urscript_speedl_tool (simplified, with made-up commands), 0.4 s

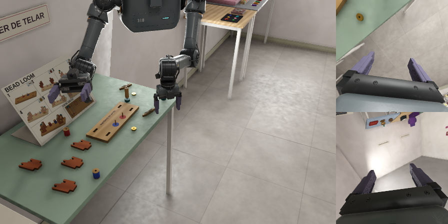R -314 518 830, -1 -4 -100, 100 -9 -1, 94. L 9 795 1182, 0 100 0, 95 0 32, 94. Base. Camera 952, 1 57 82, 100 -1 0

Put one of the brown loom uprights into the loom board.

right: speedl(in_tool([0.139, -0.107, -0.055, 0.55, 0.62, -0.41]), a=5)
right: rq_move(0)
left: speedl(in_tool([0.000, 0.000, 0.000, 0.00, 0.00, 0.00]), a=5)
left: rq_move(0)
set_base([0.000, 0.000, 0.000])
